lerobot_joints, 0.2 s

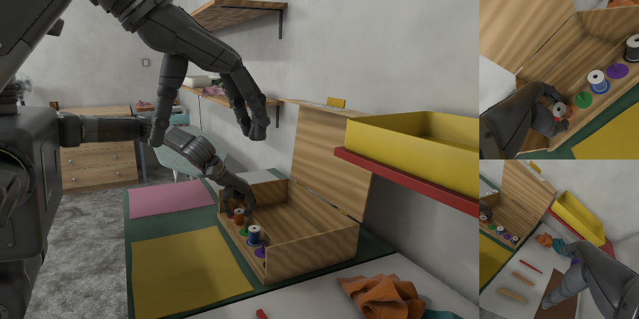R joints 156 77 -95 112 102 -104 36, 347 -366 407, 0 0 -100, 100 0 0, 96, tips 15 -12 123, 21 106 124, 4 106 125, -13 107 122, -28 104 102. L joints 88 26 -90 101 46 -74 73, 542 29 55, 0 0 -100, -99 14 0, 34, tips 14 -22 124, 24 -72 125, 6 -71 126, -10 -42 57, -22 -41 52. Torso joints 219. Base. Camera 255 -709 492, 35 88 -32, 93 -37 -1
{"right_j1.pos": 156.4, "right_j2.pos": 77.0, "right_j3.pos": -95.1, "right_j4.pos": 112.3, "right_j5.pos": 101.6, "right_j6.pos": -104.0, "right_j7.pos": 36.5, "right_grip.pos": 100, "right_thumb_x.pos": 14.9, "right_thumb_y.pos": -12.0, "right_thumb_z.pos": 123.1, "right_index_x.pos": 21.1, "right_index_y.pos": 105.6, "right_index_z.pos": 124.2, "right_middle_x.pos": 3.9, "right_middle_y.pos": 106.3, "right_middle_z.pos": 125.3, "right_ring_x.pos": -12.5, "right_ring_y.pos": 106.7, "right_ring_z.pos": 121.6, "right_little_x.pos": -28.2, "right_little_y.pos": 104.4, "right_little_z.pos": 102.2, "left_j1.pos": 87.6, "left_j2.pos": 25.8, "left_j3.pos": -90.1, "left_j4.pos": 100.7, "left_j5.pos": 46.1, "left_j6.pos": -74.2, "left_j7.pos": 72.8, "left_grip.pos": 35, "left_thumb_x.pos": 14.4, "left_thumb_y.pos": -22.5, "left_thumb_z.pos": 124.3, "left_index_x.pos": 23.9, "left_index_y.pos": -71.7, "left_index_z.pos": 124.9, "left_middle_x.pos": 5.8, "left_middle_y.pos": -71.3, "left_middle_z.pos": 125.6, "left_ring_x.pos": -9.9, "left_ring_y.pos": -41.8, "left_ring_z.pos": 56.8, "left_little_x.pos": -22.0, "left_little_y.pos": -40.9, "left_little_z.pos": 51.7, "t1.pos": 219.1, "forward.pos": 0.0, "left.pos": 0.0, "turn_left.pos": 0.0}

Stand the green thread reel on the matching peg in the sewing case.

{"right_j1.pos": 156.5, "right_j2.pos": 77.0, "right_j3.pos": -95.0, "right_j4.pos": 112.3, "right_j5.pos": 101.6, "right_j6.pos": -104.0, "right_j7.pos": 36.5, "right_grip.pos": 100, "right_thumb_x.pos": 14.9, "right_thumb_y.pos": -12.0, "right_thumb_z.pos": 123.1, "right_index_x.pos": 21.1, "right_index_y.pos": 105.6, "right_index_z.pos": 124.3, "right_middle_x.pos": 3.9, "right_middle_y.pos": 106.3, "right_middle_z.pos": 125.3, "right_ring_x.pos": -12.6, "right_ring_y.pos": 106.7, "right_ring_z.pos": 121.6, "right_little_x.pos": -28.2, "right_little_y.pos": 104.3, "right_little_z.pos": 102.2, "left_j1.pos": 88.5, "left_j2.pos": 25.9, "left_j3.pos": -89.9, "left_j4.pos": 100.9, "left_j5.pos": 47.1, "left_j6.pos": -74.7, "left_j7.pos": 72.6, "left_grip.pos": 46, "left_thumb_x.pos": 14.4, "left_thumb_y.pos": -16.6, "left_thumb_z.pos": 124.3, "left_index_x.pos": 23.9, "left_index_y.pos": -76.7, "left_index_z.pos": 125.9, "left_middle_x.pos": 5.8, "left_middle_y.pos": -77.3, "left_middle_z.pos": 125.5, "left_ring_x.pos": -9.9, "left_ring_y.pos": -40.0, "left_ring_z.pos": 62.4, "left_little_x.pos": -21.4, "left_little_y.pos": -40.0, "left_little_z.pos": 55.8, "t1.pos": 219.0, "forward.pos": 0.0, "left.pos": 0.0, "turn_left.pos": 0.0}
